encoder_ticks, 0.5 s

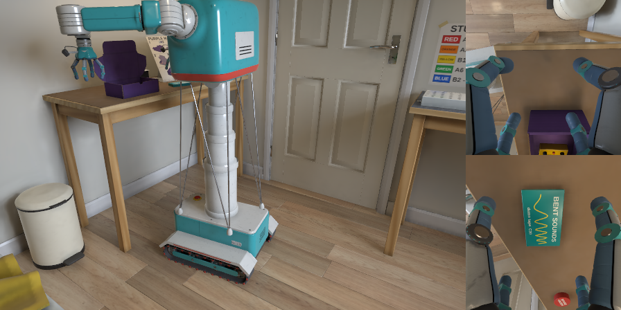R joints 60 70 -58 111 -96 89 -52, 429 -321 904, 0 -2 -100, 27 -96 2, 126, tips 0 -73 123, 72 0 123, 0 73 123, -73 0 123. L joints 78 52 -70 87 -92 88 85, 522 235 923, 1 1 -100, 83 56 1, 90, tips 0 51 123, 51 0 123, 0 -52 123, -52 0 123. Torso joints 426. Base. Camera -653 1260 1133, 39 -84 -38, -91 -42 0
2730,2845,1389,3316,957,3060,1452,126,0,-73,123,72,0,123,0,73,123,-73,0,123,2932,2635,1252,3040,1000,3046,3020,90,0,51,123,51,0,123,0,-52,123,-52,0,123,426,0,0,2048

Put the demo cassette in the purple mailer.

2689,2812,1360,3288,900,3015,1446,117,0,-66,124,64,0,124,0,63,123,-66,0,124,2932,2635,1252,3040,1000,3046,3020,90,0,52,123,51,0,123,0,-52,123,-51,0,123,426,0,0,2048
